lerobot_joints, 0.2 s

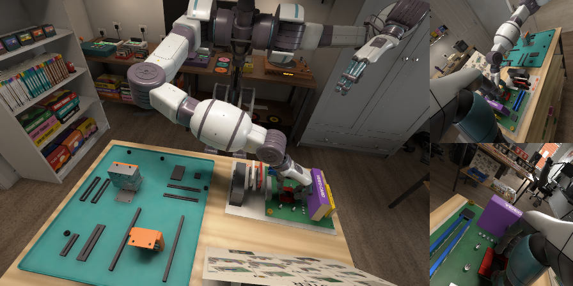R joints 103 12 -99 90 85 -41 -8, 623 267 65, 0 2 -100, 7 100 2, 34, tips 20 30 153, 34 83 154, 10 87 155. L joints 121 119 -71 139 119 -74 -17, 331 429 385, 0 0 -100, -77 64 0, 119, tips 21 12 152, 34 -127 155, 9 -129 155. Torso joints 478. Base. Camera 1107 16 694, -74 -7 -67, -15 99 7
{"right_j1.pos": 102.9, "right_j2.pos": 11.8, "right_j3.pos": -98.9, "right_j4.pos": 90.2, "right_j5.pos": 85.1, "right_j6.pos": -41.2, "right_j7.pos": -8.4, "right_grip.pos": 29, "right_thumb_x.pos": 20.5, "right_thumb_y.pos": 30.2, "right_thumb_z.pos": 152.9, "right_index_x.pos": 33.7, "right_index_y.pos": 82.8, "right_index_z.pos": 154.0, "right_middle_x.pos": 9.7, "right_middle_y.pos": 87.3, "right_middle_z.pos": 154.7, "left_j1.pos": 120.7, "left_j2.pos": 118.6, "left_j3.pos": -70.8, "left_j4.pos": 138.8, "left_j5.pos": 118.5, "left_j6.pos": -73.8, "left_j7.pos": -17.0, "left_grip.pos": 100, "left_thumb_x.pos": 21.0, "left_thumb_y.pos": 12.1, "left_thumb_z.pos": 152.4, "left_index_x.pos": 33.8, "left_index_y.pos": -126.7, "left_index_z.pos": 154.7, "left_middle_x.pos": 8.6, "left_middle_y.pos": -128.5, "left_middle_z.pos": 154.6, "t1.pos": 478.5, "forward.pos": 0.0, "left.pos": 0.0, "turn_left.pos": 0.0}

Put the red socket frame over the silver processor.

{"right_j1.pos": 102.9, "right_j2.pos": 11.8, "right_j3.pos": -99.4, "right_j4.pos": 90.5, "right_j5.pos": 83.7, "right_j6.pos": -40.9, "right_j7.pos": -7.0, "right_grip.pos": 17, "right_thumb_x.pos": 22.2, "right_thumb_y.pos": 43.2, "right_thumb_z.pos": 150.2, "right_index_x.pos": 33.0, "right_index_y.pos": 78.1, "right_index_z.pos": 152.8, "right_middle_x.pos": 9.2, "right_middle_y.pos": 79.6, "right_middle_z.pos": 152.2, "left_j1.pos": 120.7, "left_j2.pos": 118.7, "left_j3.pos": -70.8, "left_j4.pos": 138.8, "left_j5.pos": 118.5, "left_j6.pos": -73.8, "left_j7.pos": -17.0, "left_grip.pos": 100, "left_thumb_x.pos": 22.0, "left_thumb_y.pos": 12.5, "left_thumb_z.pos": 152.8, "left_index_x.pos": 33.9, "left_index_y.pos": -128.3, "left_index_z.pos": 154.8, "left_middle_x.pos": 8.6, "left_middle_y.pos": -129.1, "left_middle_z.pos": 154.6, "t1.pos": 478.5, "forward.pos": 0.1, "left.pos": 0.0, "turn_left.pos": 0.0}
